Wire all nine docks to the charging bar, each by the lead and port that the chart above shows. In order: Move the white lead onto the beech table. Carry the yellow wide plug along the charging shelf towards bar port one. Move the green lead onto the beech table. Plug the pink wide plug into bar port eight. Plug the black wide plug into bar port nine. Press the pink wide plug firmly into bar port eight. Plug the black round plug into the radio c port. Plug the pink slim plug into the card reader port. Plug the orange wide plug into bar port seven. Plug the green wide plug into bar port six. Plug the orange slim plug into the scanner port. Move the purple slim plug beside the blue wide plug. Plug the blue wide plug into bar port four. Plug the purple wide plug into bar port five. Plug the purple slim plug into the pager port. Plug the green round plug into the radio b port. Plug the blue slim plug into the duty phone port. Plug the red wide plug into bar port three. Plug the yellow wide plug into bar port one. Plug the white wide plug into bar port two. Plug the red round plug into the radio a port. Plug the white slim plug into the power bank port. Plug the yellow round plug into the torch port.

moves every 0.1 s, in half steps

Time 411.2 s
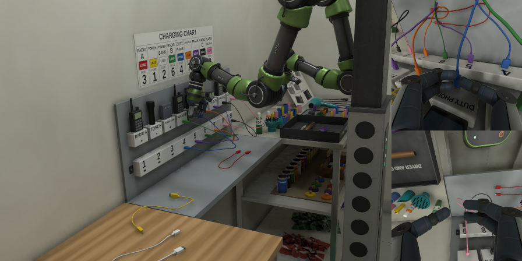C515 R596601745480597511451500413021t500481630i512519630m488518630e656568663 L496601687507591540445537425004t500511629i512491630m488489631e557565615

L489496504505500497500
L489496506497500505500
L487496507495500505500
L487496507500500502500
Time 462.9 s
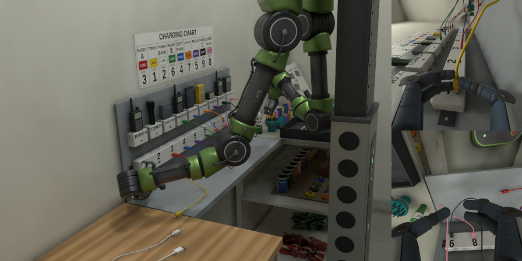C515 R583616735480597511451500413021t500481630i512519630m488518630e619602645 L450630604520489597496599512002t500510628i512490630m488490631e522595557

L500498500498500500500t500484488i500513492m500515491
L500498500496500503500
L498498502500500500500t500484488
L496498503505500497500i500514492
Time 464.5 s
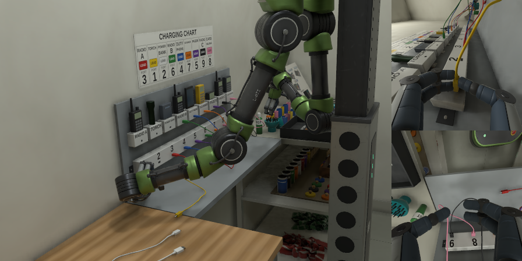C515 R584615735480597511451500413021t500481630i512519630m488518630e619602645 L448630605519484597498599516002t500509627i512490630m488490630e519594557

hold
hold
hold
L498498500
L502498500
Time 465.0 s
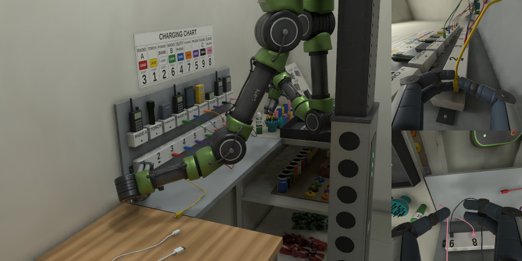C515 R583616735480597511451500413021t500481630i512519630m488518630e619602645 L448630605519483597499598517002t500509627i512490629m488490630e518594557

L504498497
L505498497
hold
L505498497t500485490i500512493m500514492
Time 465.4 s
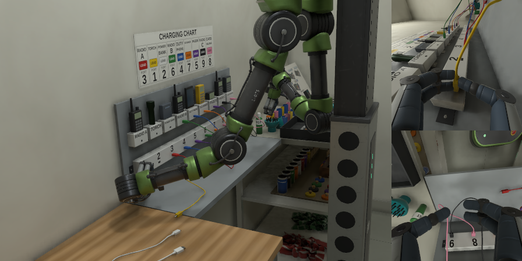C515 R583616735480597511451500413021t500481630i512519630m488518630e619602645 L448630605519483597499599517002t500509627i512490630m488490630e519594557

Lt500488493i500510495m500511494
Lt500486491i500512494m500513493
Lt500485489i500513493m500514492
Lt500484488i500513492m500515491
L504498499t500490493i500508495m500509494
L502498500t500501499i500499499m500499498
Lt500509502i500492501m500492500
Lt500510502i500491501m500491500
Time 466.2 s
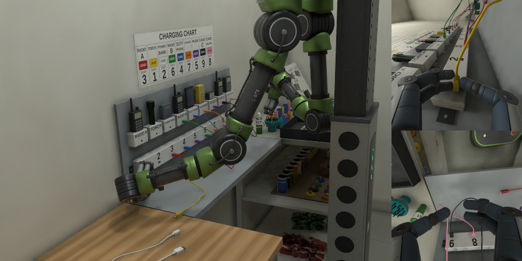C515 R583616735480597511451500413021t500481630i512519630m488518630e619602645 L448630605519483597499598517011t500514628i512486630m488486630e519594556

L502498498t500510502i500492501m500492501
L503500495501500504500t500504501i500496500m500496500
L502500491503500505500i500499500m500499500
L505502485506500509500t500499500
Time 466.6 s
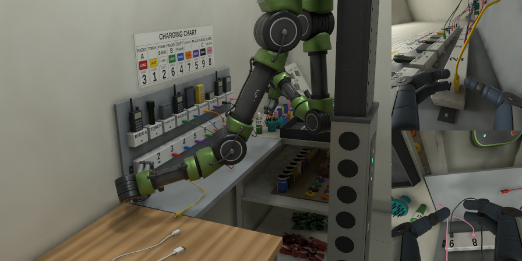C515 R583616735480597511451500413021t500481630i512519630m488518630e619602645 L448630604520483597497598518022t500520630i512481631m488481631e519594556

L505502474507500513500
L507504464510500516500
L510504461510500520500
L512504461510500520500
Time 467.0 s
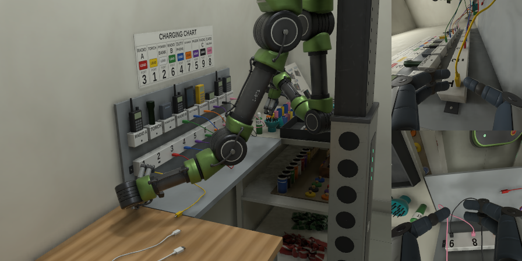C515 R583616735480597511451500413021t500481630i512519630m488518630e619602645 L449631598522480595487596524022t500520630i512481631m488481631e519594554

L511502473507500515500
hold
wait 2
R502498500
R502492500e500492502 L502492502e496490501
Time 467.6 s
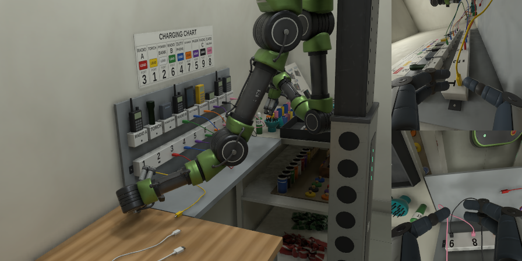C515 R583616735480597511451500413021t500481630i512519630m488518630e619602645 L450631596523478595483595526022t500520630i512481631m488481631e519594553

R502478500e500480502 L502478500e496478501
R502462500e498462502 L502460500e498462500
R502446500e499454504 L502444500e500452500
R502436500e497448507 L504434499e502448502
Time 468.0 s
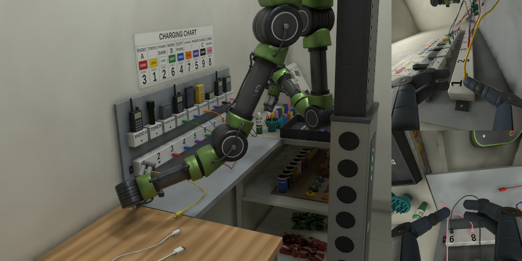C515 R583610735480597511451500413021t500481630i512519630m488518630e619597645 L450626596523478595483595526022t500520630i512481631m488481631e519589553

R502434502e497446507 L504434501e502446502
R502440502e499446504 L502440502e498444500
R504444501e498446502 L502442500e496444501
R502448500e500446500 L502446500e496444499
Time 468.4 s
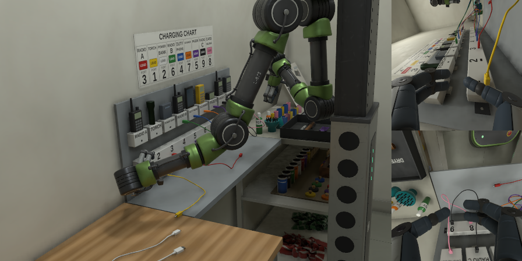C515 R583599735480597511451500413021t500481630i512519630m488518630e618588646 L450615596523478595483595526022t500520630i512481631m488481631e520580553

R502446500e500446500 L502442500e498446500
R502448500e500446500 L502446500e496444501
R504446499e500446500 L502444500e498446500
R504450499e502446498 L502450500e496444499
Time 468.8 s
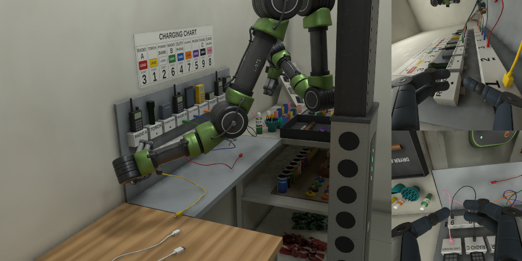C515 R583590735480597511451500413021t500481630i512519630m488518630e618578646 L450606596523478595483595526022t500520630i512481631m488481631e520570553

R502460500e503448493 L502458500e491444498
R502478500
hold
hold
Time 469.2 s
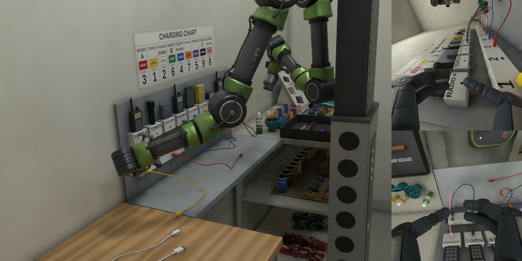C515 R583585735480597511451500413021t500481630i512519630m488518630e619572645 L450601596523478595483595526022t500520630i512481631m488481631e519563553

hold
hold
hold
L519494484498496490500
L536492466498488480500
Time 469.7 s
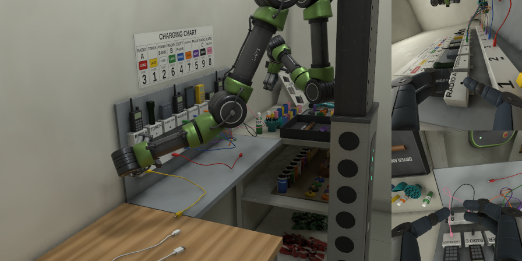C515 R583585735480597511451500413021t500481630i512519630m488518630e619572645 L450601595522478595483595526022t500520630i512481631m488481631e520564553

L548496445494476460500
R504498499 L549502432491466447500
L548510425490456435500
L543518423489452429500
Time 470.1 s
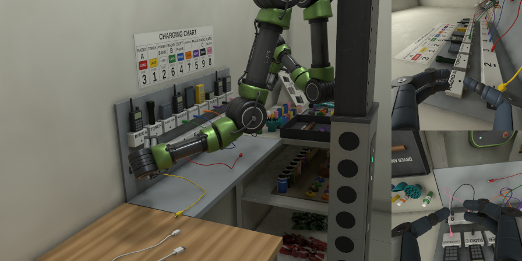C515 R583585735480597511451500413021t500481630i512519630m488518630e619572645 L457601585499480598507598520022t500520630i512481631m488481631e535569553

L539522424490448424500
L533524426492448424500
L531526426492446424500
L528526429495444426500
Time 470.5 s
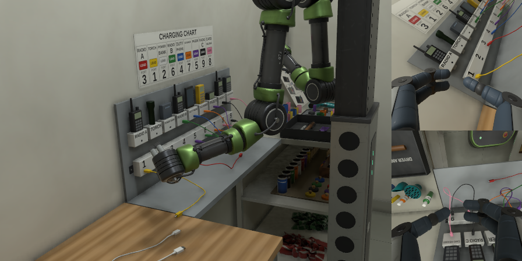C515 R583585735480597511451500413021t500481630i512519630m488518630e619572645 L462605573466493594539590521022t500520630i512481631m488481631e550572556

L526526431495440427500
L524526432495436429500
L525526433496436431500
L523528434496434433500
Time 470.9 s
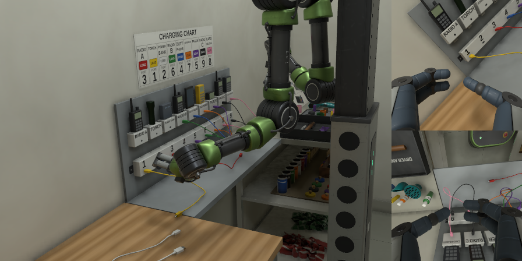C515 R583585735480597511451500413021t500481630i512519630m488518630e619572645 L466611559434521573565565540022t500520630i512481631m488481631e560573561

L521528434498434433500
L519530435500434433500
L517530435502434432500
L515532434502436432500
